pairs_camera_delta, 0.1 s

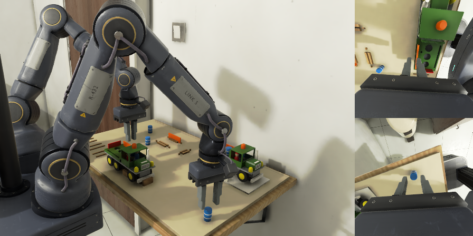R 85 226 761, -2 94 33, -89 13 -44, 36. L -173 71 1053, -2 94 33, -75 21 -63, 14. Base. Camera 531, 2 -95 -33

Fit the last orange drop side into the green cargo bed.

R: position x=+0 y=+0 z=+0 | L: position x=+29 y=-24 z=+30 rotation rx=+0.0 ry=-0.1 rz=+0.0 grip=+4 | base forward=+0 left=+0 turn_left=+0.0
